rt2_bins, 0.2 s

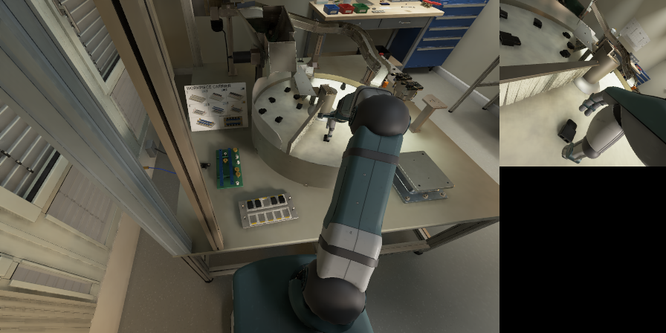R 693 -264 278, -5 0 -100, 93 -37 -5, 68, tips 15 5 125, 24 88 126, 7 89 125. Base. Camera 15 166 919, 62 -5 -79, -8 -100 0

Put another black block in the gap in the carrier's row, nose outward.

0 129 128 116 128 128 128 104 128 127 128 128 128 128 128 128 128 128 128 128
